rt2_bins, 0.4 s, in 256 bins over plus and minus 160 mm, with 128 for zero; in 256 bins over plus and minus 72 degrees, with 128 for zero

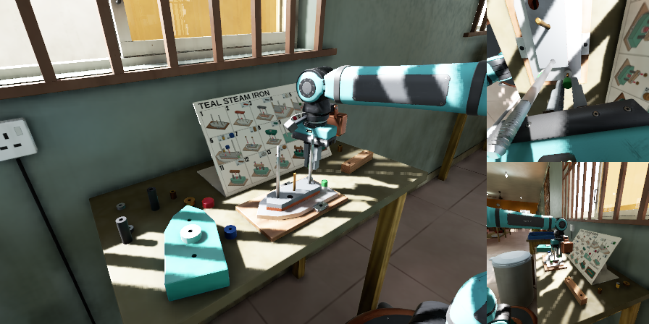R 448 119 89, 0 0 -100, 95 32 0, 16. Camera -101 584 448, 82 -37 -44, -43 -90 -5

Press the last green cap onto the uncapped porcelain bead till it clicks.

0 128 128 122 128 128 128 254
